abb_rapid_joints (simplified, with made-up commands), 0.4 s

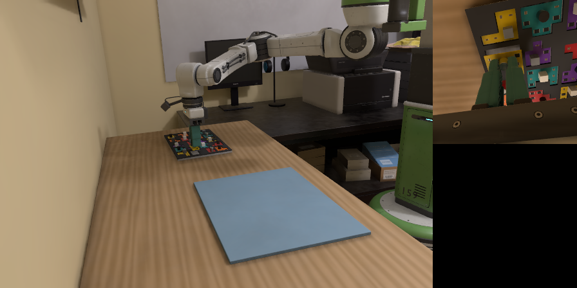R joints 71 89 -100 105 86 -80 -136, 811 -241 46, 0 0 -100, -17 -99 0, 11. Torso joints 392. Base. Camera 1226 793 404, -41 -86 -32, -89 45 -6
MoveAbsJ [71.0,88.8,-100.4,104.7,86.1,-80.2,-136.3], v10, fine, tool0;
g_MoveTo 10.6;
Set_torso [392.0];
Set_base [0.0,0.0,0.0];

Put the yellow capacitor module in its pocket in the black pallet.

MoveAbsJ [71.0,88.5,-100.7,104.7,85.6,-80.0,-136.3], v10, fine, tool0;
g_MoveTo 7.2;
